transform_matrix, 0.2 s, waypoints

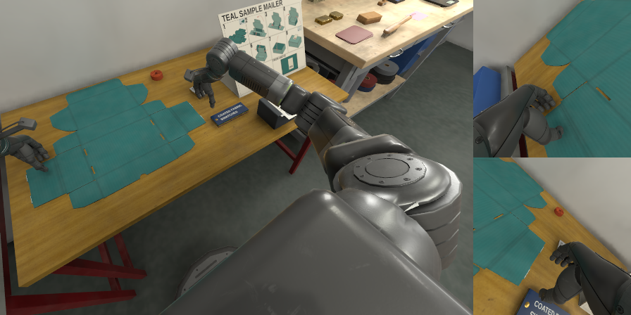R 601 -324 69, -7 0 -100, 100 4 -7, 63, tips 15 8 125, 21 86 126, 4 86 125, -13 85 121, -28 88 109. L 699 225 19, -15 1 -99, -99 6 15, 44, tips 15 -17 124, 21 -76 125, 4 -77 125, -12 -77 122, -27 -79 109. Base. Head -38 54. Camera 79 -46 565, 42 -36 -84, -61 -79 4
right matrix: -0.038 0.997 -0.066 0.601 0.999 0.038 -0.002 -0.324 0.001 -0.066 -0.998 0.069; gripper: 0.063; thumb: 0.015 0.008 0.125; index: 0.021 0.086 0.126; middle: 0.004 0.086 0.125; ring: -0.013 0.085 0.121; little: -0.028 0.088 0.109
left matrix: -0.056 -0.987 -0.152 0.699 -0.998 0.056 0.006 0.225 0.003 0.152 -0.988 0.019; gripper: 0.044; thumb: 0.015 -0.017 0.124; index: 0.021 -0.076 0.125; middle: 0.004 -0.077 0.125; ring: -0.012 -0.077 0.122; little: -0.027 -0.079 0.109
base: 0.000 0.000 0.000
head: -0.656 0.942

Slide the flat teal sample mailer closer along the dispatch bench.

right matrix: -0.041 0.994 -0.104 0.636 0.999 0.041 -0.007 -0.286 -0.002 -0.104 -0.995 0.070; gripper: 0.062; ring: -0.013 0.086 0.121; little: -0.028 0.089 0.109
left matrix: -0.056 -0.986 -0.160 0.697 -0.998 0.056 0.008 0.225 0.001 0.160 -0.987 0.015; gripper: 0.047; index: 0.021 -0.081 0.126; little: -0.027 -0.080 0.109
base: 0.000 0.000 -0.001
